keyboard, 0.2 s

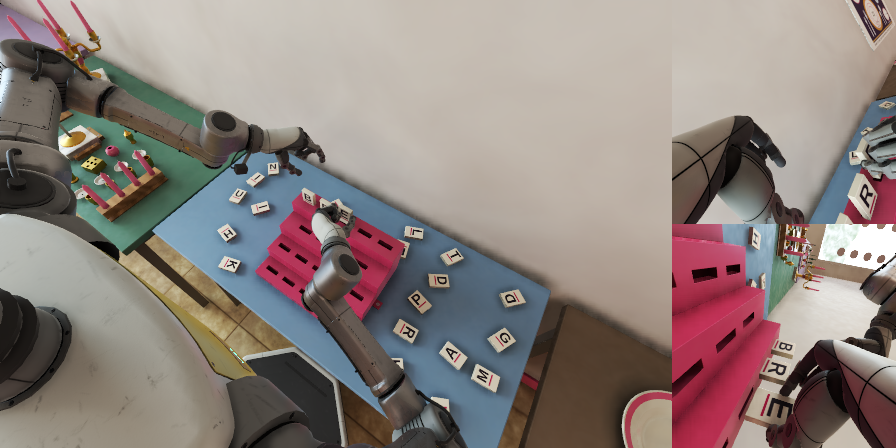R 7 656 462, 51 41 76, -81 -7 58, 23, tips 14 23 134, 16 75 135, 7 49 69, -11 46 60. L -79 577 567, 40 91 10, -86 42 -28, 35, tips 13 -15 134, 16 -86 136, 7 -47 80, -11 -43 71. Base. Camera 852, -1 83 55, 100 2 0

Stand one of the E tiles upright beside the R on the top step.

R> f4 x15 L> x1
